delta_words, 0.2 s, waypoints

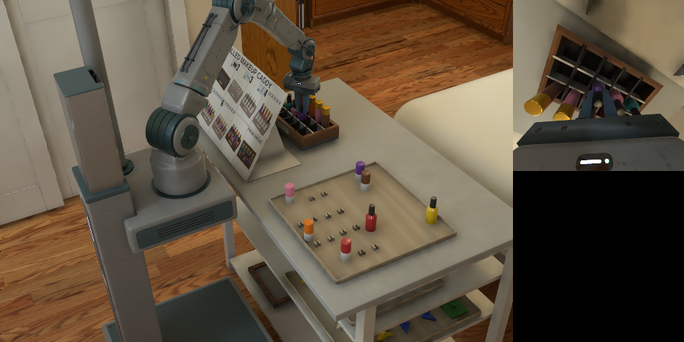R 95 1077 1826, -1 100 0, -88 -1 48, 15. Camera 1161, -3 59 81, 100 5 0

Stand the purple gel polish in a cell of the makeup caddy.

R down 4 open 15
